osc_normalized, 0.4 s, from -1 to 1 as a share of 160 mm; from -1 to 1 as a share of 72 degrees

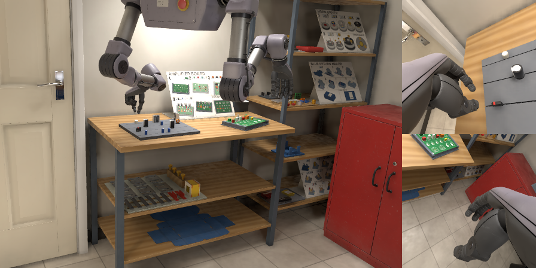R 313 -287 283, -21 -5 -98, 98 0 -21, 60, tips 15 9 125, 24 84 126, 5 84 125, -14 85 122, -36 84 110. L 199 378 127, 0 0 -100, -10 -99 0, 6, tips 15 -31 125, 22 -62 125, 5 -43 74, -11 -40 66, -27 -38 60. Base. Camera -1314 -832 564, 84 47 -27, 50 -87 6

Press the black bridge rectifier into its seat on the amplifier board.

[0.000, 0.000, 0.000, 0.000, 0.000, 0.000, -0.25, 0.000, 0.000, 0.000, 0.000, 0.000, 0.000, 0.000, 0.000, 0.000, 0.000, 0.000, 0.000, 0.000, 0.000, 0.000, -0.001, 0.008, -0.229, 0.000, 0.000, 0.000, 0.87, 0.000, 0.000, 0.000, 0.000, 0.000, 0.000, 0.000, 0.000, 0.000, 0.000, 0.000, 0.000, 0.000, 0.000, 0.000, 0.000, 0.000, 0.000]
